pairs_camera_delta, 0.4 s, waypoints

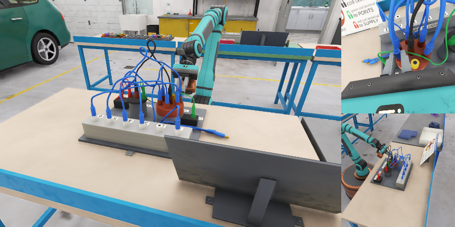R 42 -101 863, -24 88 -41, -96 -14 25, 14. Base. Camera 485, 0 -87 -50

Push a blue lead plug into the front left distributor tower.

position x=+1 y=+21 z=+12 rotation rx=+1.7 ry=+0.3 rz=-0.5 grip=-14 | base forward=+0 left=+0 turn_left=+0.0
